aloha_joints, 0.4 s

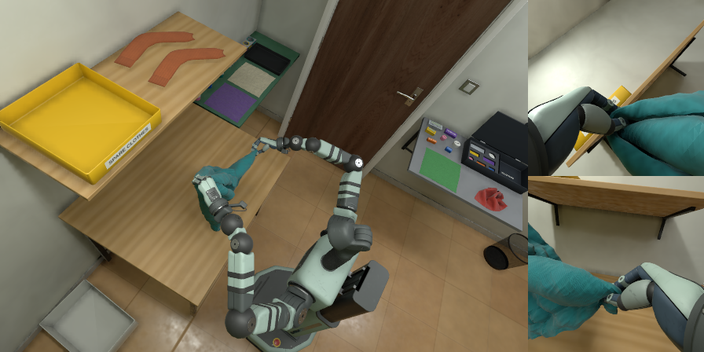R joints 139 62 60 98 32 -12 -21, 589 -227 311, 26 69 -67, 96 -12 25, 0, tips 12 32 105, 18 41 105, 4 41 105, -10 39 102. L joints 147 42 76 93 41 16 -49, 591 140 522, 79 -22 -57, -55 16 -82, 0, tips 13 -31 105, 18 -42 106, 2 -41 106, -11 -38 102. Torso joints 624. Base. Camera 252 547 1429, 17 -53 -83, -80 -57 20
[2.569, 0.731, 1.330, 1.628, 0.717, 0.279, -0.850, 0.00, 0.013, -0.031, 0.105, 0.018, -0.042, 0.106, 0.002, -0.041, 0.106, -0.011, -0.038, 0.102, 2.421, 1.083, 1.045, 1.712, 0.552, -0.206, -0.372, 0.00, 0.012, 0.032, 0.105, 0.018, 0.041, 0.105, 0.004, 0.041, 0.105, -0.010, 0.039, 0.102, 0.624, 0.000, 0.000, 0.000]

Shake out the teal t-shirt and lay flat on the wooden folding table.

[2.597, 0.768, 1.314, 1.613, 0.787, 0.174, -0.865, 0.00, 0.018, -0.067, 0.085, 0.015, -0.020, 0.093, 0.005, -0.030, 0.100, -0.011, -0.038, 0.102, 2.576, 0.987, 1.063, 1.585, 0.651, -0.252, -0.401, 0.00, 0.018, 0.069, 0.084, 0.015, 0.020, 0.093, 0.004, 0.031, 0.099, -0.010, 0.038, 0.102, 0.624, 0.000, 0.000, 0.000]
